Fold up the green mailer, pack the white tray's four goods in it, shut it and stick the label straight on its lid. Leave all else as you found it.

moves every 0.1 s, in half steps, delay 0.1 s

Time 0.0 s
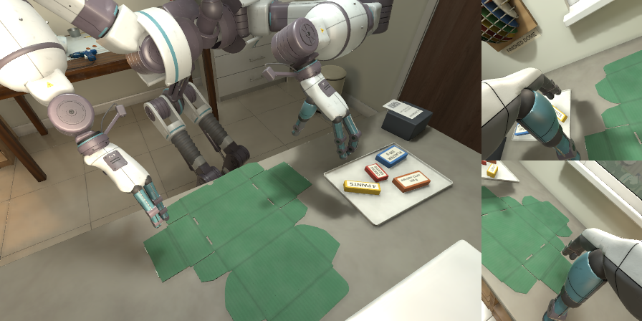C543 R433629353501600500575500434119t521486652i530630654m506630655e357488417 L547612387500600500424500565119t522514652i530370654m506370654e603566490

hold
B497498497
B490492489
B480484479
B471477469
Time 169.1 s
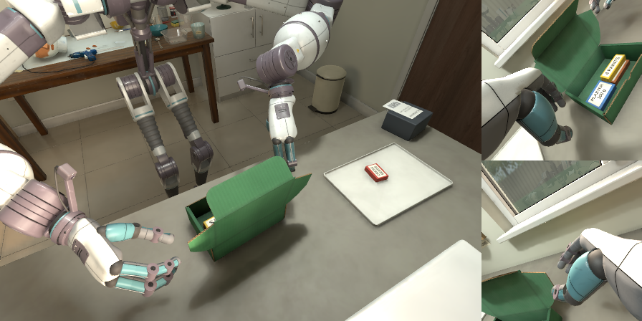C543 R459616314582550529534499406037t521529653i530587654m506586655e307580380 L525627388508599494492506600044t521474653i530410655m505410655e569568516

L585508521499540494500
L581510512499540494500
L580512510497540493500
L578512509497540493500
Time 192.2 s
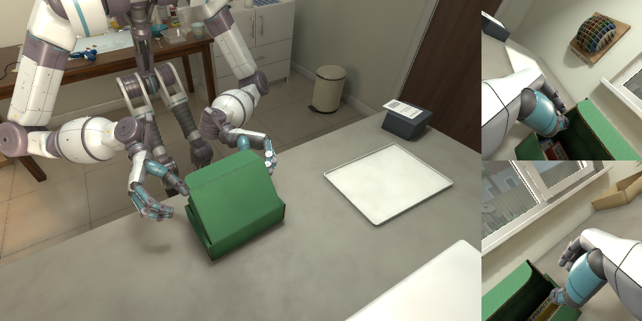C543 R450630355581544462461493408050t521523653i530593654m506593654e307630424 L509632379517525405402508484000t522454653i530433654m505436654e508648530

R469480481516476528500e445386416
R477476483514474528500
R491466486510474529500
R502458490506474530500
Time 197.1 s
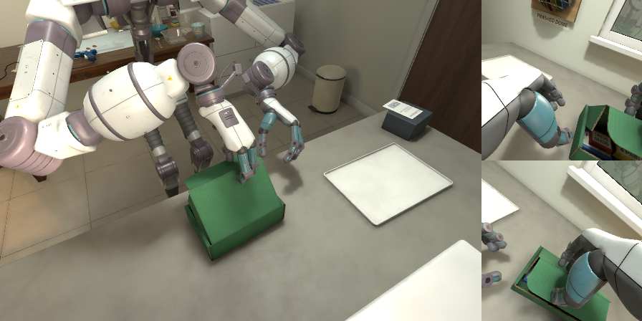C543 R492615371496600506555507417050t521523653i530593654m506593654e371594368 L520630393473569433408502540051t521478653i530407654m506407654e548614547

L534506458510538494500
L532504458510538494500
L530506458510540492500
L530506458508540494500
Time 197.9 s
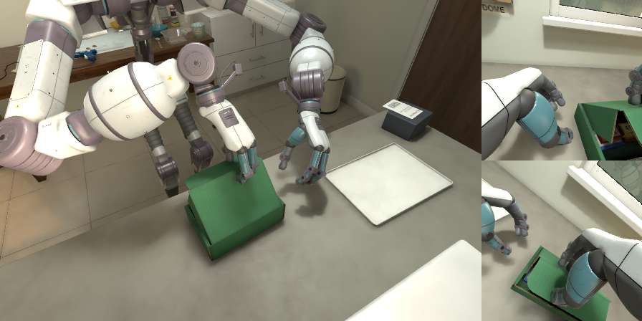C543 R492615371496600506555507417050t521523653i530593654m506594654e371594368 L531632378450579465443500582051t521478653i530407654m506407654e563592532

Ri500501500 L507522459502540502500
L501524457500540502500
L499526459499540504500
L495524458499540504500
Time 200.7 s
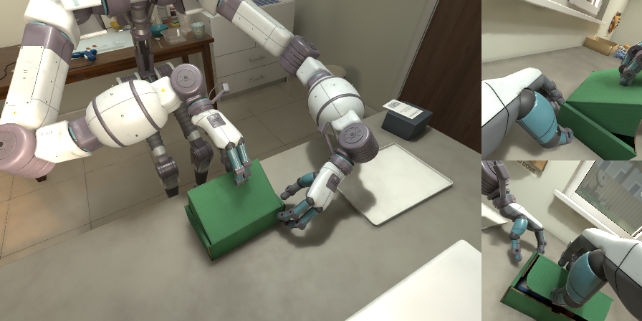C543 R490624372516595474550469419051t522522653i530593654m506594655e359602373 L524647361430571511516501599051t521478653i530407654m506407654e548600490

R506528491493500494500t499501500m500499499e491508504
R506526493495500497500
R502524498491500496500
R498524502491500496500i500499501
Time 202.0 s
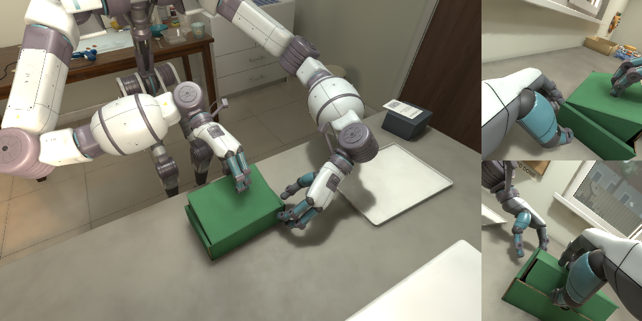C543 R490632372520592468549462422052t521522654i530594655m506594655e356606376 L524647361430571511516501599051t521478653i530407654m506407654e548600490

R501506496525500516500t501505499e517482487
R501506496525500516500m499498500
R501508496527500516500
R500512498527502516500
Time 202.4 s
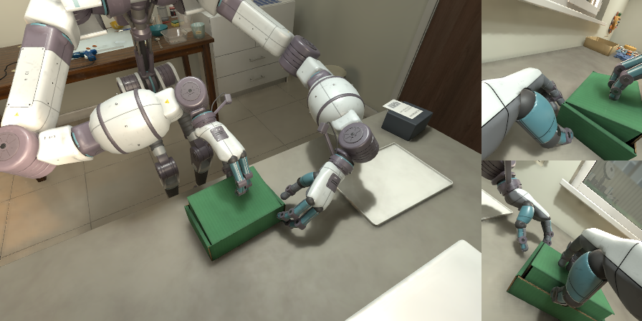C543 R490633373511598482552479417048t522525653i530593654m506594655e359603374 L525647361430571511516501599051t521478653i530407654m506407654e548599490

R501510496526502514500t500501500i500501500m500498500
R501514494524500514500
R504512491522500513500
R507512487518500512500t499498500e522490493
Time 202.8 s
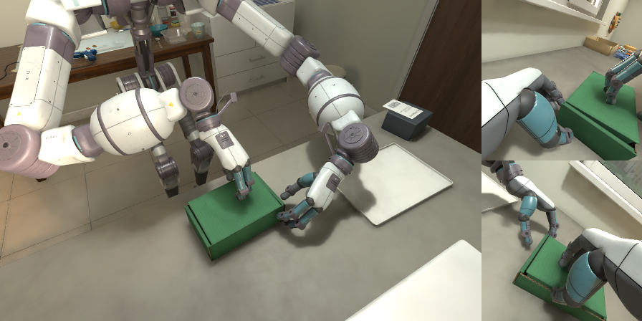C543 R490635372501600499553499415047t522526653i530593654m506593655e363602373 L524647361430571511516500599051t521478653i530407654m506407654e548600490

R513510480t499497500e518490494
R513510478
R510512484m500501500
R504512493i500503501
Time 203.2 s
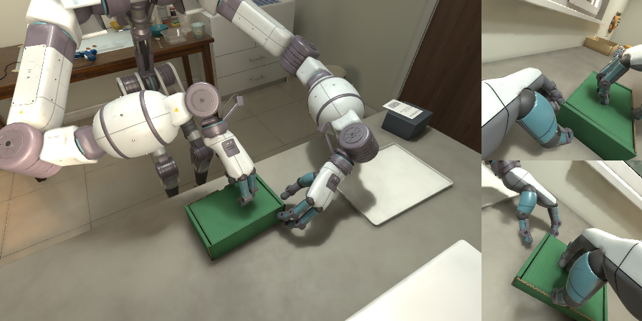C543 R492636369497600505553506416047t521523653i530590654m506591654e366600372 L524647361430571511516501599051t521478653i530407654m506407654e548600490

R500514498i500506501
R500516498500502500500i500507501m500503500
Ri500508501m500503500
R500516498i500510502m500504501
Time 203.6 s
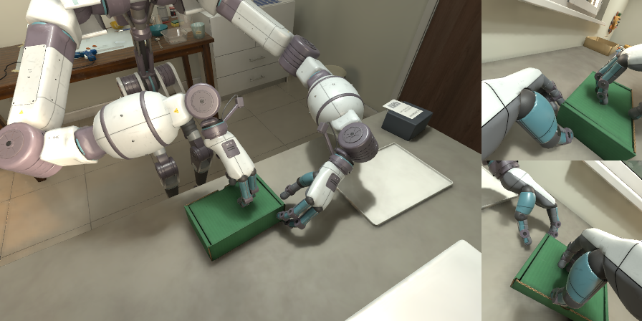C543 R493636369498600504553505415046t521523653i530588653m506591654e366601372 L524647361430571511516501599051t521478653i530407654m506407654e548600490

Ri500511502
Ri500512502
Ri501512502m500503501
R501516496502500502500i501513502
R501500496502498502500t500504500i500501501m500498500 L511492498t500496500m500503500
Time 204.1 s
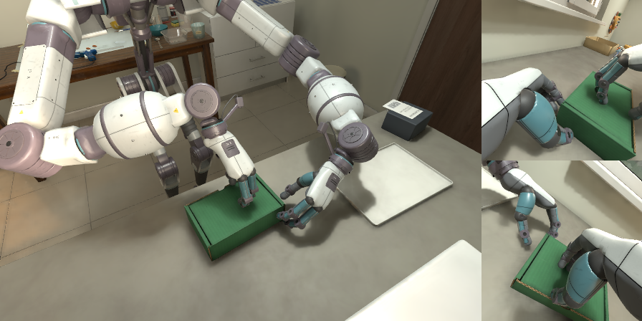C543 R493636369498600504553504415048t521523653i530589654m506593654e366601372 L524647361430571511515501599051t521478653i530406654m506407654e548600490

R499474496t500505500i500498501m500494500 L529476498t500492500i501500500m500507500e513478497
R497454487502490502500t500505500i500495500m500490500 L540458497497496495500t500495500m500505500
R488450479500478500500t500504500i500494499m500495500 L533446499490492488500t500496500m500505500
R478466470500468500500t500504500i500495500m500496500 L518442502484486480500t500497500m500504500
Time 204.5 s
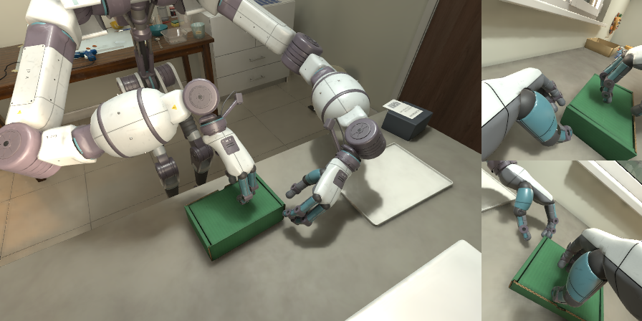C543 R492632368497600504555505417040t521527653i530588655m506588654e366599370 L529642361431571510515501599042t522472653i530407655m506412654e550596490

R475480466500462498500m500498500 L510442502479484477500i499500500m500504500
R475490464500460498500t500503500e441466489 L506446501477482474500t500497500
R475494464500460498500t500505499i500496499m500498499 L506450501477482474500i499503500
R476492462500460498500t499500500i500500499m500499500 L512450511477480476500t501487497i500510499m500504499e534470565
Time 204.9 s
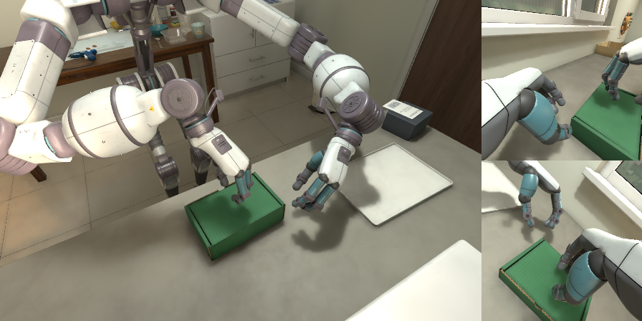C543 R488626362497600503575504433032t522531653i530583655m506584654e356592368 L532631360443582493505512599038t522469653i530406654m506416654e557592502

R475492464501460496500t500501500i500501500 L519456525479480477500t500499500i500502500m500500501e533470573
R475492466501460496500 L534468549482480480500i500503500m500499500e531474589
R475492464500460498500 L549486573485482484500i500503501e526482604
R477494464500460498500 L562502588489482487500i500504500e521484615
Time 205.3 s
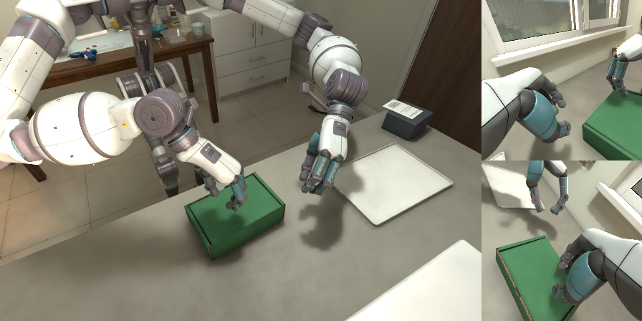C543 R483625354498600502590503458030t521533653i530583655m506583654e346586367 L537622364460588473494527596031t522465653i530411654m506417655e563586517

R477492464500460498500 L566506591490482490500t500501500i500502500e515482614
R475492464500462498500 L566508591490484490500t501488497i500506498m500504499
R476492462500462498500 L564506590490484488500t499500500i500502500m500500501
R477494464500460498500 L564506590492482488500t500502501
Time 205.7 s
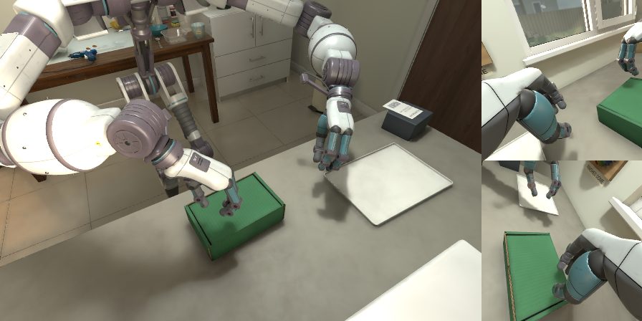C543 R478623347498600501599502485030t521533653i530584655m506583654e341582366 L550623382473588462485535592029t522466653i530416654m506417654e567582540

R475494464500460500500 L564506590492482490500m500498501
R475494464500460500500 L566508591492484490500
R477492464500460500500 L566508591490484490500t500501500
R477494466500462500500 L562506588490484490500
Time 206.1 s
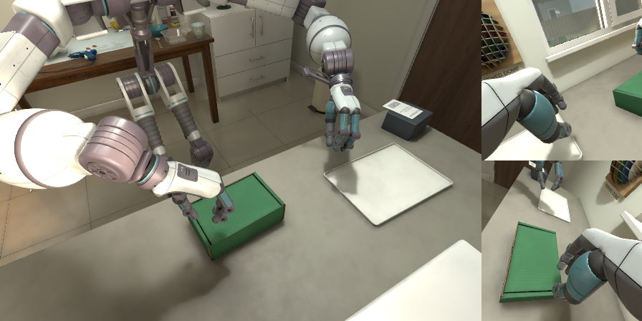C543 R473622339500600500599500513030t521533653i530584655m506583654e341581365 L564624401485587454477542588030t522467653i530417654m506417655e566578562

R478494468500464500500 L557506583492484490500e482472580
R482496471500470500500 L553506575494486490500e482474570
R490496481500482500500 L545506563494488490500e480486559
L539508554495488493500e480496551
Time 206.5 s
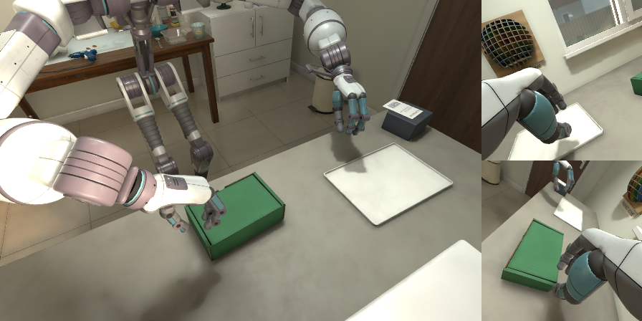C543 R469620333501600500592499538030t521533653i530584655m506583654e344580364 L577624418497585447471550582031t522467653i530417655m506417655e562572579

R500500500 L536504549495488493500e479500547
L536504551495490493500e476508544
L534506549495490495500e473512545
L535506547495490495500
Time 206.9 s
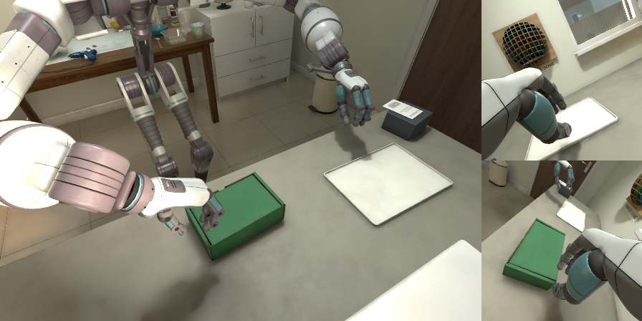C543 R469620332501600500591499541030t521533653i530584655m506583654e345580364 L584625428506583444468554578031t522468653i530417655m506417655e557572589

L533506544495490495500
L535504547495490493500
L536504551495490493500
L537504553495490493500
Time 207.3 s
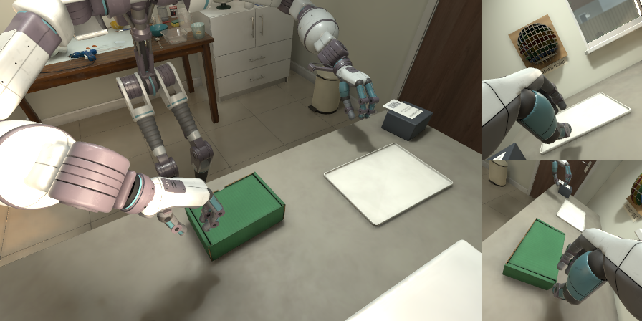C543 R469620332500600500591500540030t521533653i530584655m506583654e345580364 L591626438513581442465558573031t522468653i530417655m506417655e551576597

L540506558495488493500
L550506571494486490500
L559508583492482488500
L564508590490482488500
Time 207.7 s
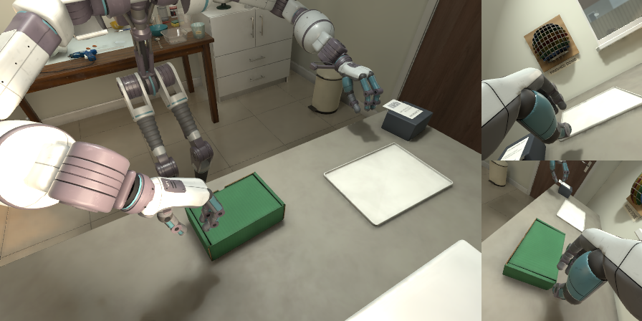C543 R468620332501600500591500540030t521533653i530584655m506583654e345580364 L600626449521577440463563568031t522468653i530417655m506417655e543582606

L564508590490482488500
L564508590490482488500
L562510588490480488500
L562510588490480488500
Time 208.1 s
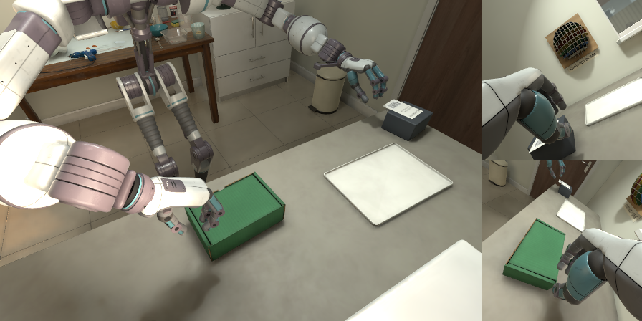C543 R469620332501600500591500540030t521533653i530584655m506583654e345580364 L614627468535571439461571559031t522468653i530417655m506417655e528593615

L556508578492484488500
L536504549495490493500
hold
hold
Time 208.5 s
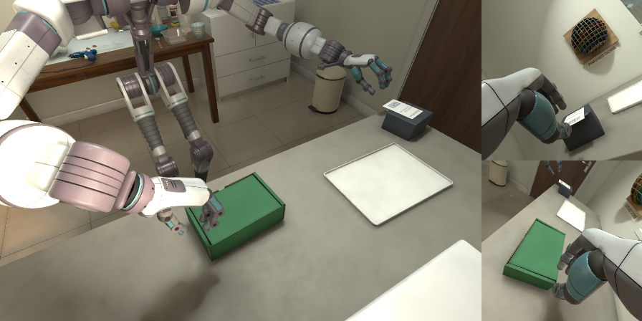C543 R469620332500600500591500540030t521533653i530584655m506583654e345580364 L625628484547565439460576551031t522468653i530417654m506417655e517603617

hold
hold
L500504498
L507522489
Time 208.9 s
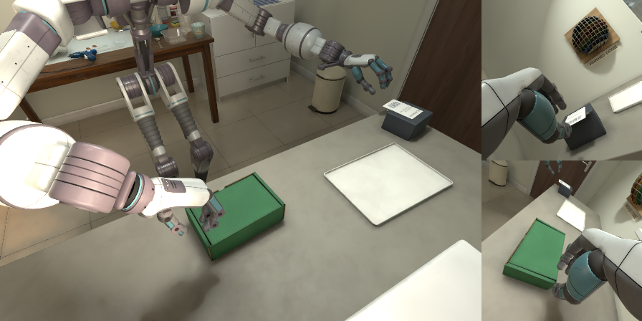C543 R468620332500600500591500540030t521533653i530584655m506583654e345580364 L625628483547564440460576551031t522468653i530417655m506417655e517604616

L513540478
L517542471500502500500
L519532471
L518518473
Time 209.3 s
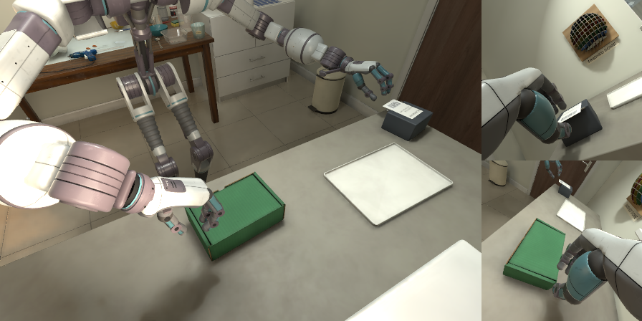C543 R469620332500600500591500540030t521533653i530584655m506583654e345580364 L628634480547564440460577551031t522468653i530417655m506417655e518608612

L518508475
L518502473
L518500475
L512502484
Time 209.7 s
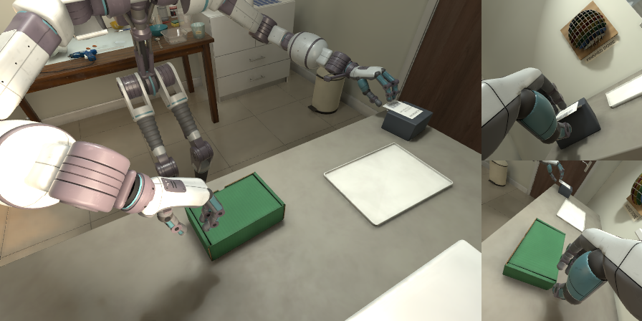C543 R468620332500600500591500540030t521533653i530584655m506583654e345580364 L632636475547564439461577551031t522468653i530417655m506417655e522610606

hold
hold
hold
hold
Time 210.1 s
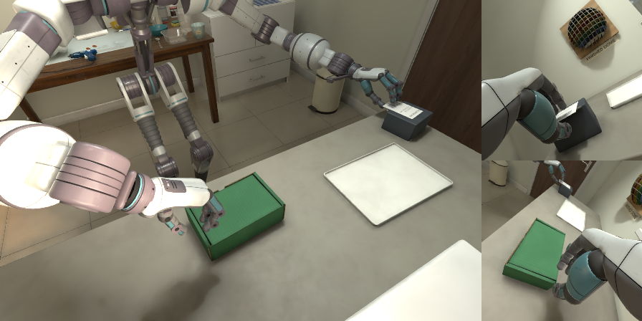C543 R469620332500600500591500540030t521533653i530584655m506583654e345580364 L633637473547564440461576551031t522468653i530417655m506417655e524610604

Lt500498500i500501500m500503500
Lt500495500i500505500m500506500
Lt500495500
Lt500495500i500505500m500506500
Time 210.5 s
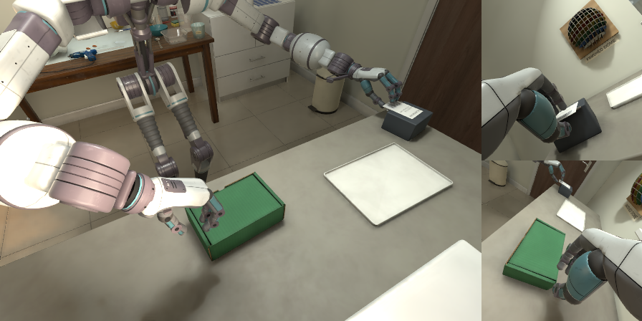C543 R469620332500600500591500540030t521533653i530584655m506583654e345580364 L633637473547564440461577551025t522465653i530420655m506420655e524610604

Lt500495500i500505500m500506500
Li500505500m500506500
Lt500496500i500505500m500506500
Lt500495500i500505500m500506500
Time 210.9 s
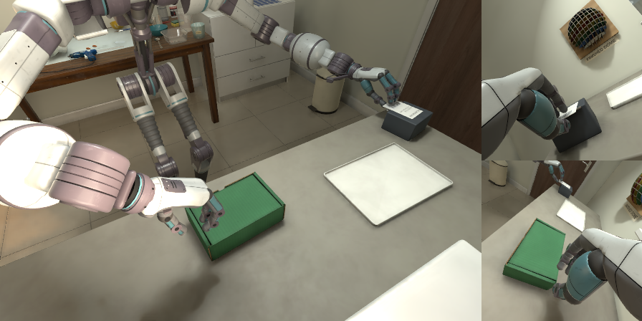C543 R469620332500600500591500540030t521533653i530584655m506583654e345580364 L633637473547564439461577551013t522459653i529426655m506427655e524610604

Li500505500m500506500
Lt499495500i500505500m500506499
Lt499495500i500506500m500501499
L500502500t500494500m500501499
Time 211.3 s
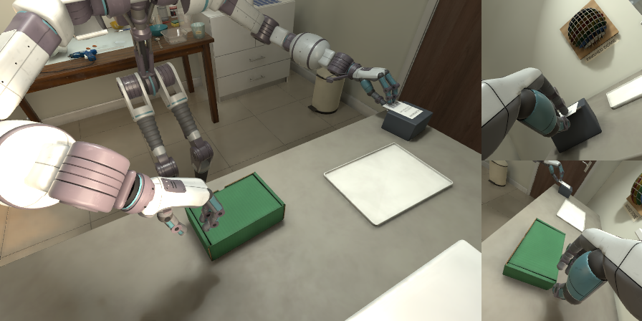C543 R468620332500600500591500540030t521533653i530584655m506583654e345580364 L633637473547564439461577551004t522456654i529432655m506433655e524610604

Lt501494498i500503499m500504499
Lt501493497i500503498m500505498
Lt501490497i500505498m500508498
hold
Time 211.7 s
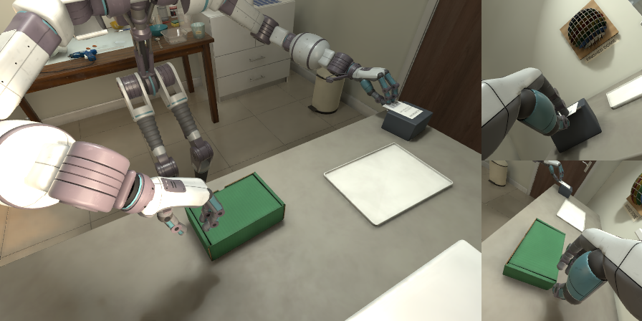C543 R468620332500600500591500540030t521533653i530584655m506583654e345580364 L633636473547564439461577551000t521454653i530435654m506433655e524611604

Li500503499
Lt501491498i500501500
hold
L502502498
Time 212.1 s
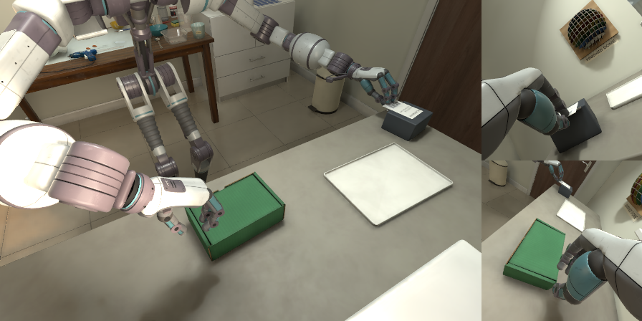C543 R468620332500600500591500540030t521533653i530584655m506583654e345580364 L633636473547564439461577551000t521454654i530437654m505433656e524611604

L502496498
L502488498
L502480498
L502472498
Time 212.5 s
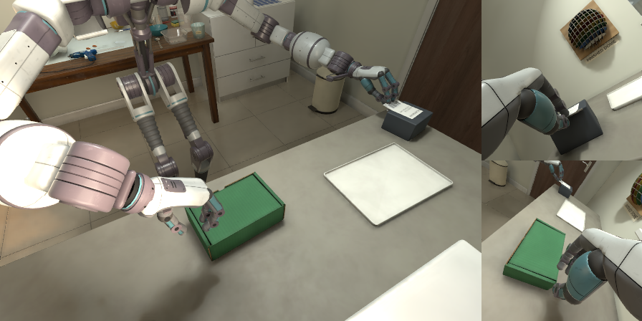C543 R468620332500600500591500540030t521533653i530584655m506583654e345580364 L633635473547564439461577551000t521453654i530436654m505435656e524610605

L503462497
L502450498t501491497i500503498
L500436502t501491497i500505498
L493428503t501489496i500507497m500503498
